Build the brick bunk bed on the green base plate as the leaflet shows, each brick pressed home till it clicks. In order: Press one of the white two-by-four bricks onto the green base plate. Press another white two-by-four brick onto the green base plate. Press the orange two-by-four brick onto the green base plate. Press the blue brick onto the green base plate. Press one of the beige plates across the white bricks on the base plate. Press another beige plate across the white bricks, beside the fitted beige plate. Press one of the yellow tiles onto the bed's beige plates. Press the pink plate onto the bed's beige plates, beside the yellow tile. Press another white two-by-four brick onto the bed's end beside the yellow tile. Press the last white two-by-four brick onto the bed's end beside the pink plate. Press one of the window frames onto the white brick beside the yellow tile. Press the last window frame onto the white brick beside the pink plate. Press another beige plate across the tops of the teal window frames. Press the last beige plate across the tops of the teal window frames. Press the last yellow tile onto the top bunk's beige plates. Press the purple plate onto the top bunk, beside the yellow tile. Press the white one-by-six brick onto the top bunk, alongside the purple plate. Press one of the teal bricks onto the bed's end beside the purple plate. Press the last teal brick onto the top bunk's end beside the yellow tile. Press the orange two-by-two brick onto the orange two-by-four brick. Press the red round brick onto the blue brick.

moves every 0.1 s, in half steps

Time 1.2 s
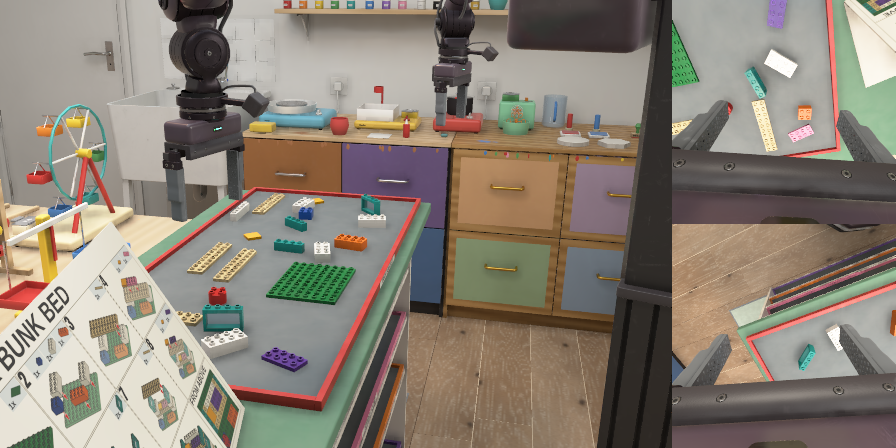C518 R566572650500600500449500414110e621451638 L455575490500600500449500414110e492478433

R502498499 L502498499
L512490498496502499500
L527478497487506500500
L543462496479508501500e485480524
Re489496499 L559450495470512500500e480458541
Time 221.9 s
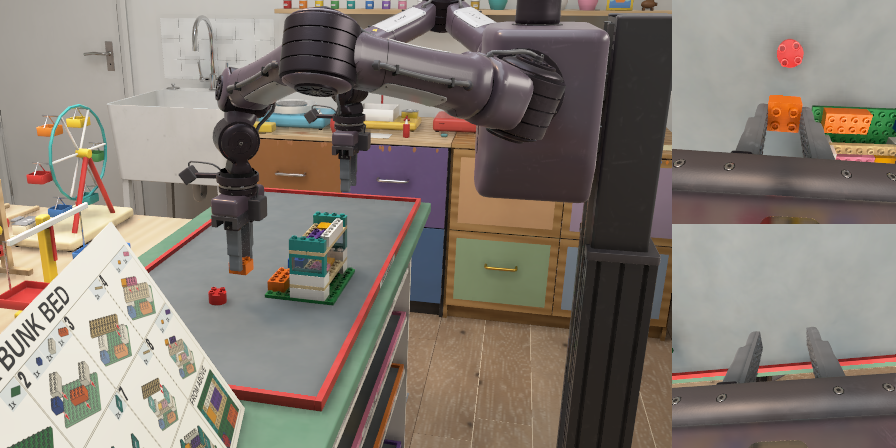C518 R507605625500600500526500596044e563511668 L461613531500600499530501595031e496518470

R508514525 L558514559500494500500
R504506511 L553516550499496498500
L541516541502496499500
L531518530
L520518516500498500500
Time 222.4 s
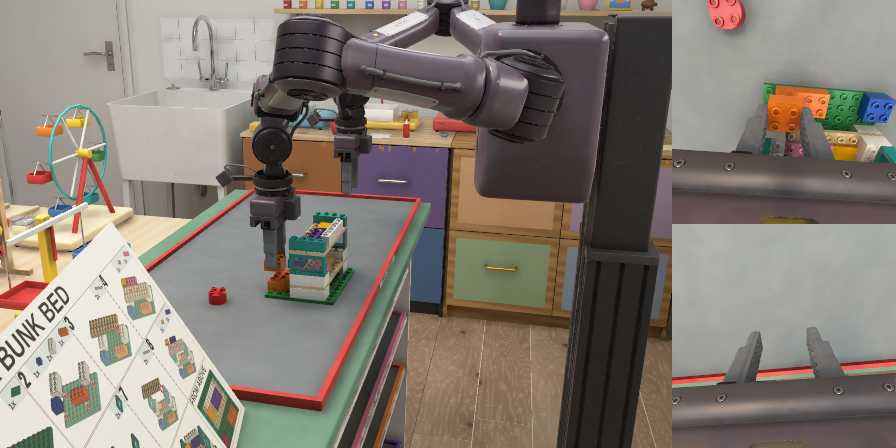C518 R508607629500600500526500596044e565512669 L474617544500600500526500597031e494521478

L510510505
L503502501
hold
hold
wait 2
L501500496
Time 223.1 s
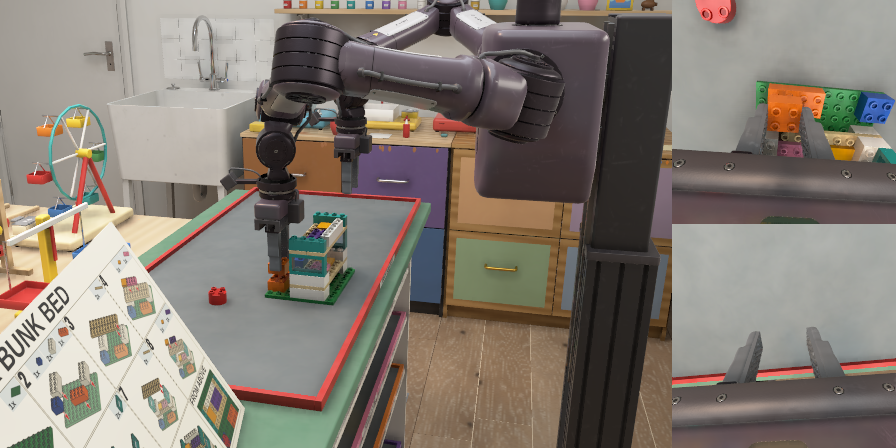C518 R508607629500600500526500596044e565512669 L475619545500600500526500597031e493522479

R501498496
hold
L501498497
hold
hold
L501504497
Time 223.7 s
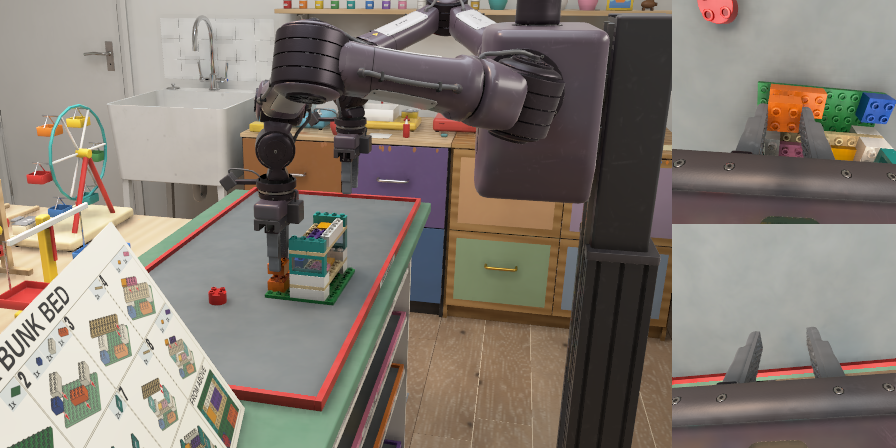C518 R508607628500600500526500596044e565512669 L474619545500600500526500597031e493522479

L501510496500502500500
L501512496
L501510497
L502512499
L502514499
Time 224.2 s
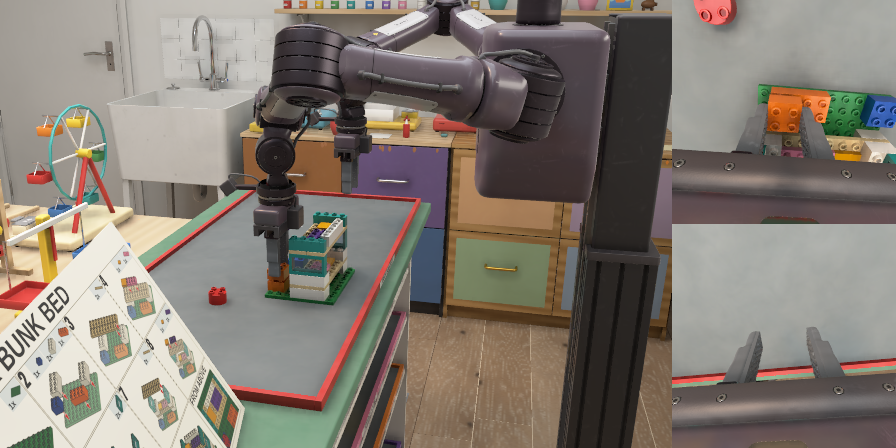C518 R508607628500600500526500596044e565512669 L474621544500600500526500596031e493523479

L502518499
L502522499
hold
L501522497
hold
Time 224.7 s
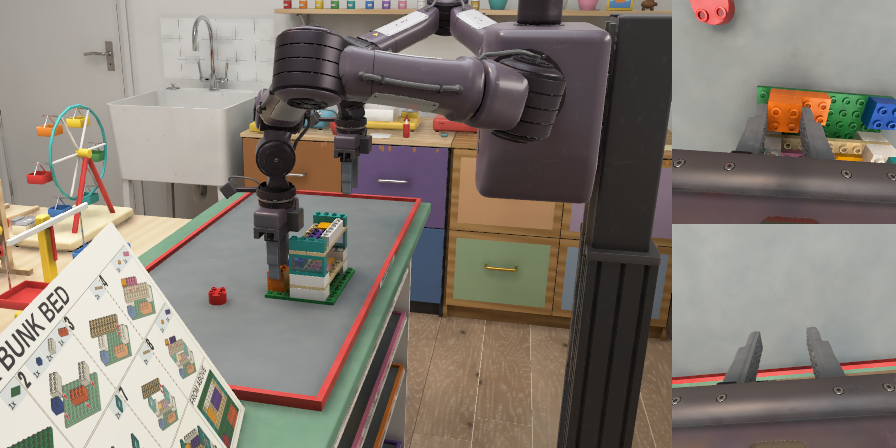C518 R508607628500600500526500596044e564512669 L474623544500600500527500596031e493524479

hold
L501508497
L501502497500500500510
hold
hold
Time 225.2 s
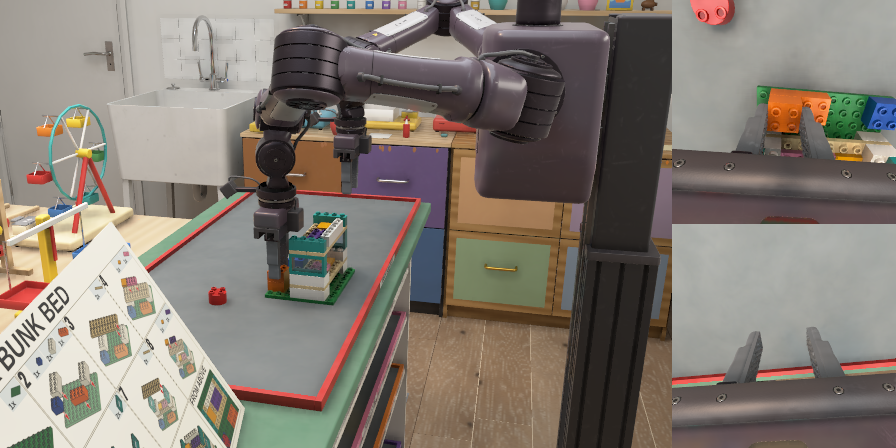C518 R508607628500600500526500596044e565512669 L474623544500600500527500596031e493524479

hold
hold
hold
L504492499
L504470499
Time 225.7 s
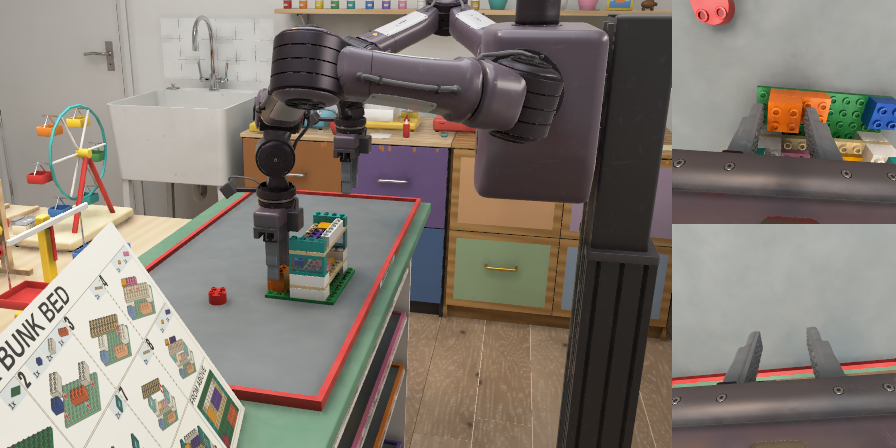C518 R508607628500600500526500596044e565512669 L474622544500600500527500596041e493524479

L499448498
L492450494500498500500e506472500
L483466489500496500505
L465484484500492500500
L448496478500488500500
